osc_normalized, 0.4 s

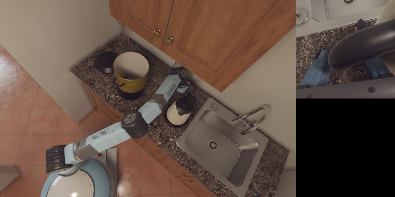R 500 -845 125, -46 -48 -74, -69 72 -4, 58. Camera 31 -395 1123, 43 -14 -89, -10 -99 11

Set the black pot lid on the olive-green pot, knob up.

[0.142, 0.149, 0.259, -0.026, 0.033, 0.056, -0.24]
